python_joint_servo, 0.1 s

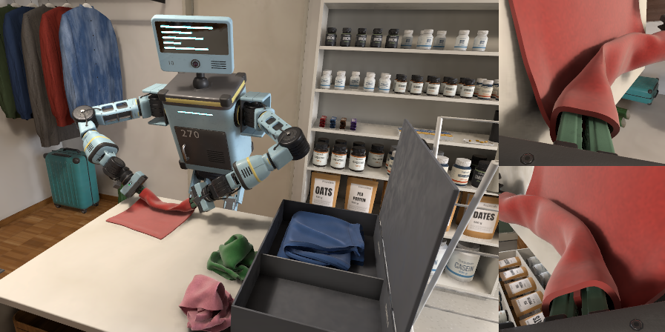R joints 103 52 -118 114 131 -22 173, 383 -98 837, -6 79 -61, 39 -54 -75, 3. L joints 107 46 -122 112 136 -19 172, 390 74 839, -7 -79 -60, -38 -54 75, 3. Torso joints 439. Base. Camera 1453 667 1467, -90 -28 -35, -31 95 4
right.servo_j([1.806, 0.908, -2.062, 1.981, 2.288, -0.392, 3.013])
right.gripper.move(0.003)
left.servo_j([1.869, 0.810, -2.128, 1.956, 2.381, -0.338, 3.003])
left.gripper.move(0.003)
torso.move(0.439)
base.move(0.000, 0.000, 0.000)

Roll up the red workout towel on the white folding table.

right.servo_j([1.855, 0.874, -2.133, 1.941, 2.473, -0.396, 2.991])
right.gripper.move(0.001)
left.servo_j([1.898, 0.784, -2.169, 1.927, 2.513, -0.341, 3.028])
left.gripper.move(0.001)
torso.move(0.441)
